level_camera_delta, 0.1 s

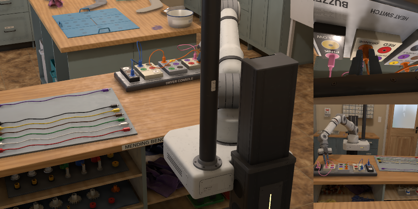R 195 858 2271, -38 82 42, -75 -1 -66, 11. Base. Camera 937, -1 44 90, 100 2 0

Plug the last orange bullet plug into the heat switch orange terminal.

R500499499500500500515
